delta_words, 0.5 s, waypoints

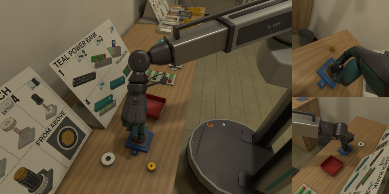R -14 495 367, 0 100 0, -10 0 -100, 43, tips 15 19 122, 24 76 123, 6 76 123, -8 31 78, -19 32 71. Camera 1358, 1 68 73, 100 -1 0

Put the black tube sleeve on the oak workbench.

R right 0 close 35t500515500i500485499m500485500r500500499l500500500
